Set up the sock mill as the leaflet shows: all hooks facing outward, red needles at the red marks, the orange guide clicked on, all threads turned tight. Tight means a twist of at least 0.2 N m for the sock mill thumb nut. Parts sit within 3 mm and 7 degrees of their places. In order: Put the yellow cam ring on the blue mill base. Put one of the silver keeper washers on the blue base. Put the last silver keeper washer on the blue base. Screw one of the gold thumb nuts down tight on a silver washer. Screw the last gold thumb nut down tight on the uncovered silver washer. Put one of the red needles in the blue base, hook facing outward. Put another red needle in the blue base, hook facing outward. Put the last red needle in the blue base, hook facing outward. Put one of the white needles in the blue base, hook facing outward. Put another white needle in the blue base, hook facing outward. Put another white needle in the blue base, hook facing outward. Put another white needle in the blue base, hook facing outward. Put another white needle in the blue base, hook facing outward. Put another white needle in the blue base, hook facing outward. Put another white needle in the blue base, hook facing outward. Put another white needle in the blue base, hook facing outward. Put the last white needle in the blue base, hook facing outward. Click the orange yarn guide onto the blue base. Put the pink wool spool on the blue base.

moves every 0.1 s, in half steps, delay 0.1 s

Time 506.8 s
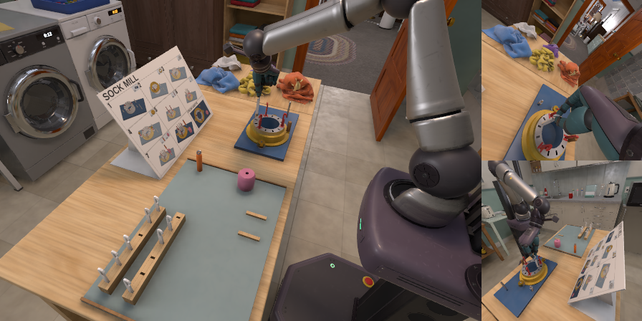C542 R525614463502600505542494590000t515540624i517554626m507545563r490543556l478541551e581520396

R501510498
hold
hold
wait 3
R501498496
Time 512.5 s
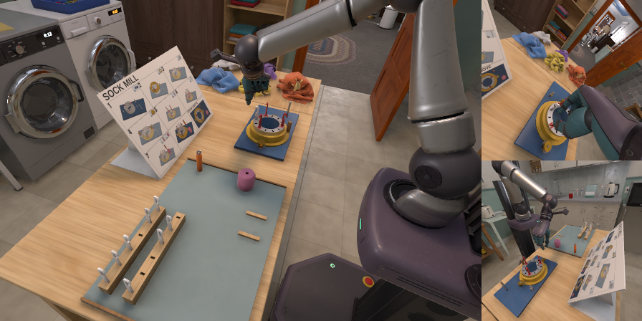C542 R512609442502600506519494598005t515533624i516561626m507544572r490541563l478540558e581513388

R436490384497410501500m500500502r500500502e533470467
R439494388497408501500m500500502l501500501e533478477
R437496389497406501500e531484487
R437498389497406501500r500499501e524492497
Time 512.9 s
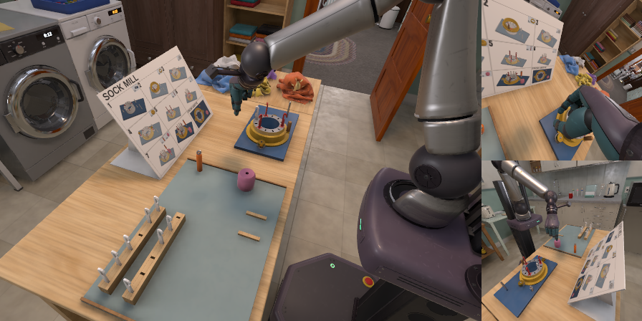C542 R500608422499600505465495594005t515533624i516561626m506544574r490541565l479539559e586509382

R439500388497406501500e518500510
R437500389497406501500e512510525
R437502389497406501500e507524543
R436504391497406501500e499542565
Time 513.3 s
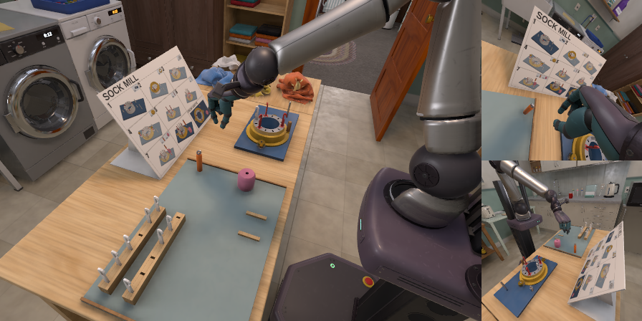C542 R489608403498600503420497560005t515533624i516561626m506544574r490540566l479539560e588510385

R436506391497406501500e491564588
R436506391500406500500e479588605
R436506391500406500500
R436508391498406499500
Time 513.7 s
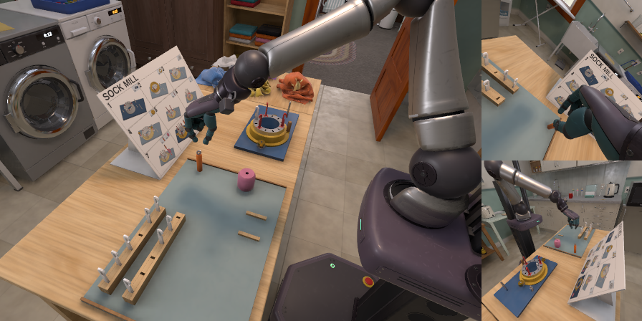C542 R479610386498600502401498515005t515533624i516561626m506544574r490540566l479539560e587518396

R436510391498406499500
R436512391498406499500
R437514389498406499500e391648532
R437518389498406499500e378640501
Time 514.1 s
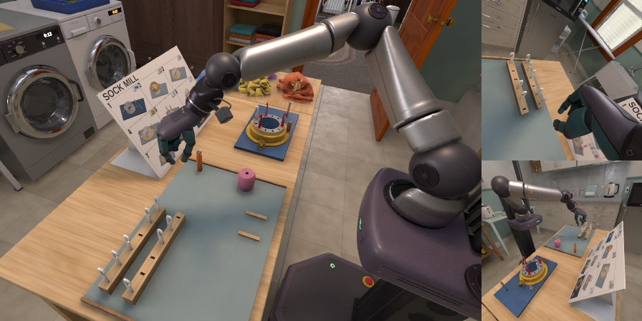C542 R466612365499600500411499453005t515533624i516561626m506544574r490540566l479539560e570546413

R437522389500406500500e369626469
R435526386500412500500e367602436
R434532380500420500500e367584407
R434540380500436500500e376572391
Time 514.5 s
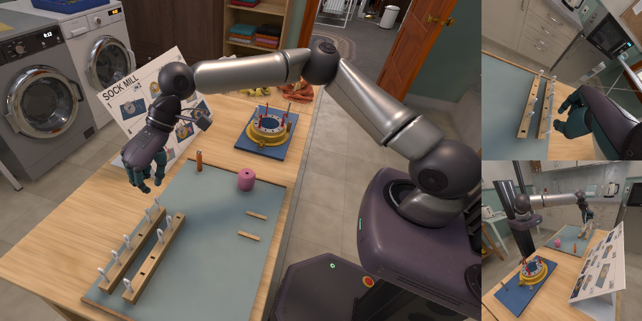C542 R454616346500600500447500415005t515533624i516561626m506544574r490540566l479539560e547566404

R440550386502454501500
R457558417502472501500
R475562451
R489556480
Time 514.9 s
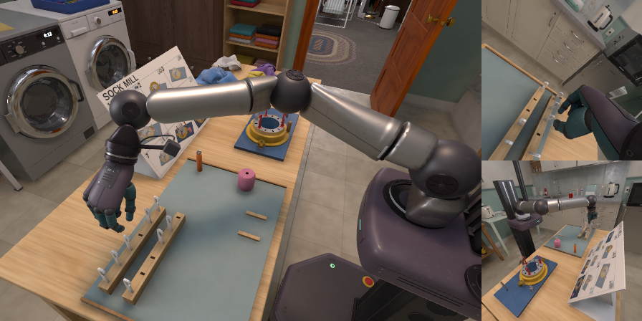C542 R445626330500600500467500406005t515533624i516561626m506544574r490540566l479539560e533574389

R497548493
R501530498
hold
hold
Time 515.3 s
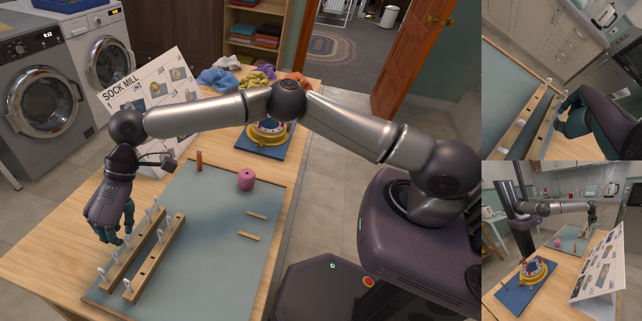C542 R444632329500600500467500405005t515533624i516561626m506544574r490540566l479539560e532577388

hold
hold
R502498501
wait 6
R503498502
hold
hold
R503498502
hold
hold
Rt500505500i501494500
hold
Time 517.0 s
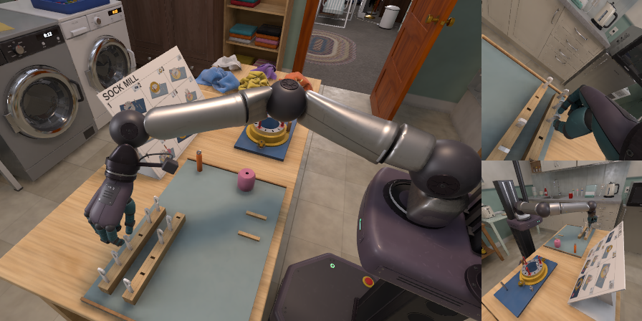C542 R444633329500600500467500406005t515533624i516561626m506544574r490540566l479539560e532577389

Rt500505500i501494500
Rt500505500i501494500
Ri500495500
Rt500501499i500497499
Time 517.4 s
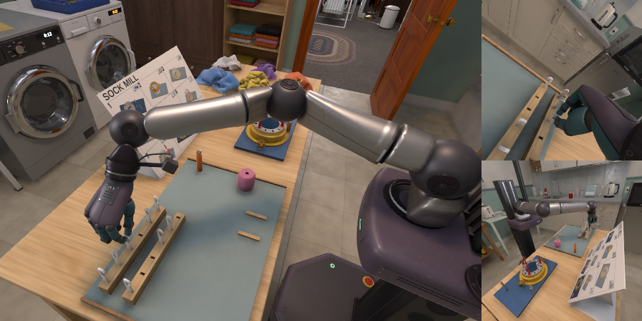C542 R444633329500600500467500406000t515538625i517555626m506544574r490540566l479539560e532577389

R502498501t500505498i500494497m500500499r500500499l500500499
Rt501510496i502491496m500500497r500500497l500500497
Rt501513496i501494497
Rt501512496m500500497r500500497
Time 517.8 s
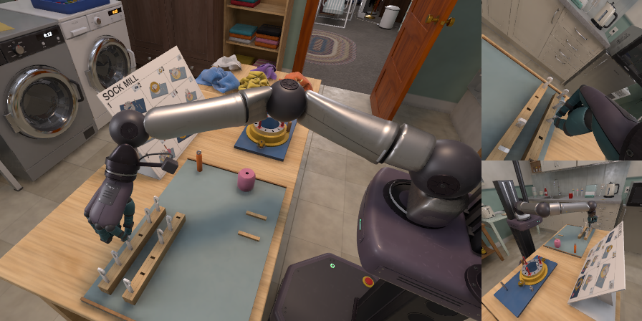C542 R444633329500600500467500406000t515537625i517551625m506544572r490540564l479539558e532577388

R503486502t501511497m500500497r500500497l501501498
R503464502m500500497l501501498
R505436506m500500497r500500497l501501498e504474501
R511412515500502500500t501511496m500500497r500501497l500500498e512462508
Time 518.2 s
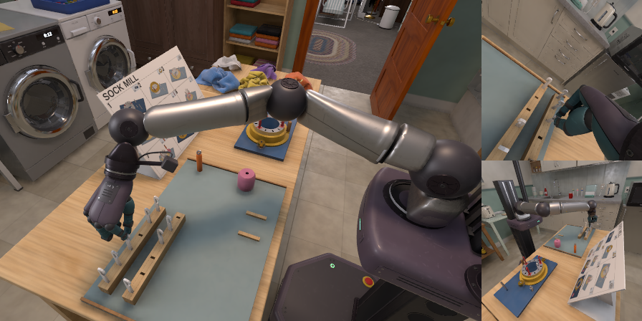C542 R444631329500600500467500406000t515537625i517551625m506544569r490540561l479540555e532576388

R526396537500510500500e529452532
R543388565500520500500m500500497r500501497l500500498
R557392590497536501500
R566402606497550501500m500500497r500501498l500501498
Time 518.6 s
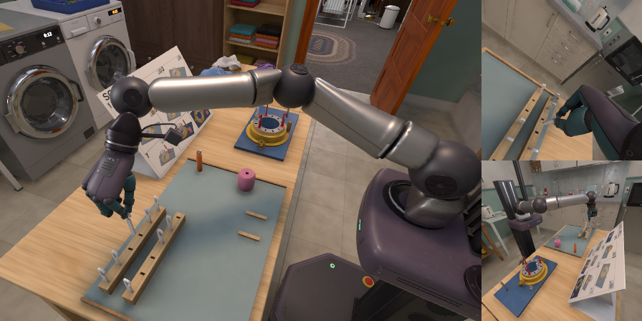C542 R449612336500600501460500408000t515537624i517551625m506544565r490541558l479540553e541565397

R571416609497560501500e623418586
R571426609498568499500e628416571
R571434609498574499500i501496498m500501499r500502499l500501499e634412553
R570438611499576502500e636406532
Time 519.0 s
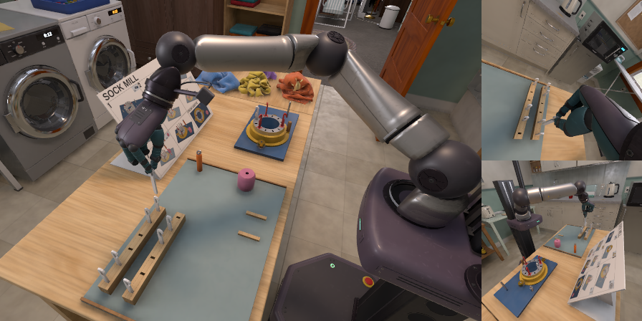C542 R460597355499600499430499429000t515537624i517551625m506544563r490542556l478541551e563550410

R571444612499576502500e636404513
R573448613499576502500e633404494
R574452616500578500500e625406476
R574456616500578500500
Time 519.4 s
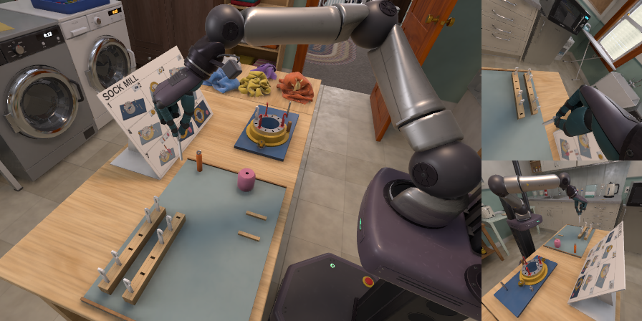C542 R471589372498600499407498462000t515537624i517551625m506545563r490543556l478542551e581537412

R574460616500576500500
R574464616499576502500
R575468617501576503500t503511497e581424427
R574472618502578501500e565432423
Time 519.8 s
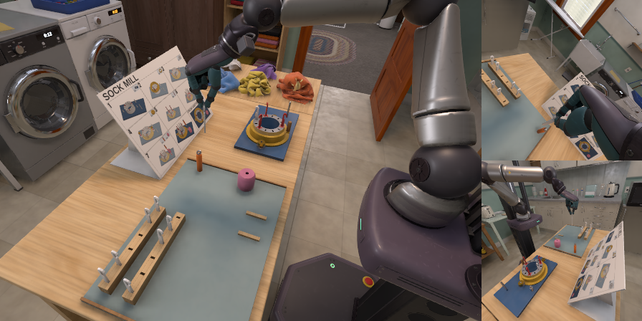C542 R486581395497600500401497514000t515537624i517551625m506545563r490543556l478542551e605518400

R576478620502578501500
R576484620500578500500
R576490620502576501500e515456428
R576496620502576501500e502466441
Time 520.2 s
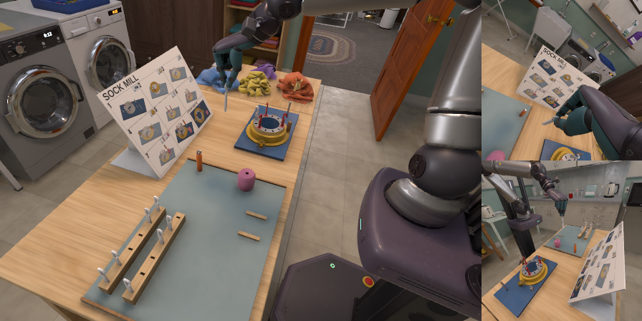C542 R499578416496600502418496557000t515537625i517551625m506545563r490543556l478542551e611508386

R576508620503576499500e489476456
R576520620503578499500e476486474
R574538616503574499500e471498497
R569558612503570499500e468510519
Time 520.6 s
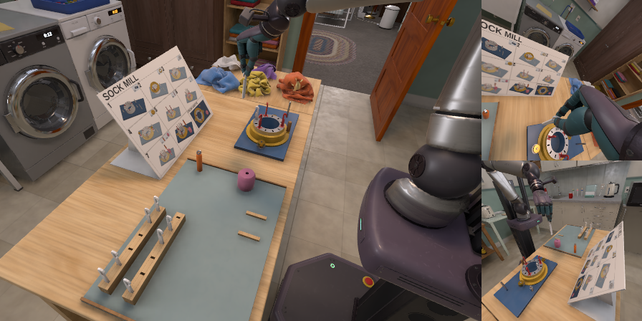C542 R512580437497600504452495588000t515537625i517551625m506545563r490543556l478542551e608505381

R562584601503560499500e463522540
R552614584503550499500e460532555
R538628558503534499500e461538558
R522626532501520498500e463538554
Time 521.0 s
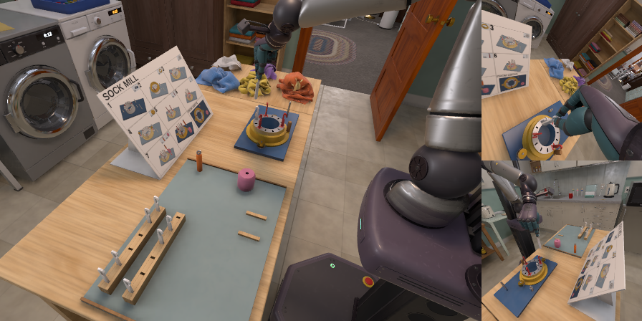C542 R523595454499600505485495599000t515537625i517551625m506545563r490543556l478542551e602510389

R509606511e468534543
R503584502e474528535
R502556497e483520522
R501530498
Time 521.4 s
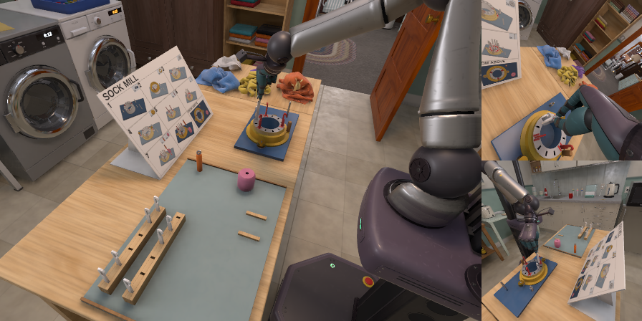C542 R524613457500600505491495599000t515537625i517551625m506545563r490543556l478542551e598515396

R501510498502500501500
R501502498
hold
hold
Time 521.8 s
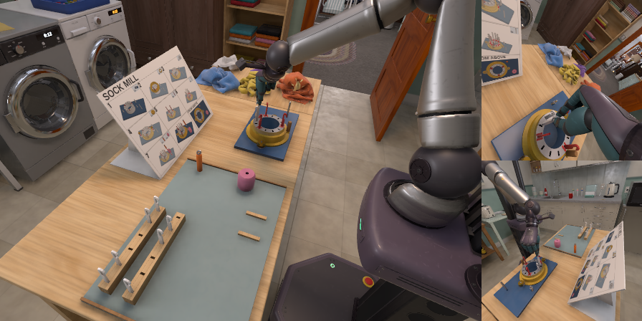C542 R524615457499600506491494599000t515537625i517551625m506545563r490543556l478542551e597516396

Rt502512496i500497498
hold
hold
R502500497
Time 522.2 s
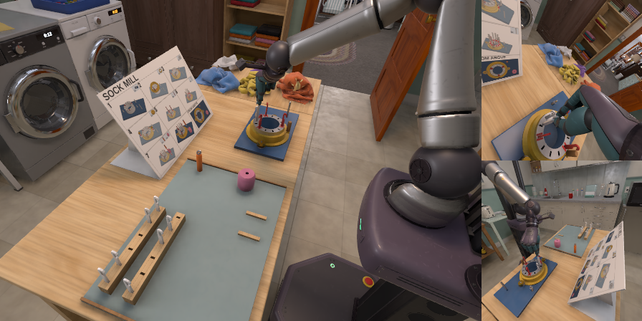C542 R524615456500600506491494599000t515537624i517551625m506545563r490543556l478542551e597516396

hold
hold
R501498498
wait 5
R502504501496502502500
R501510503493504503500
R501510503
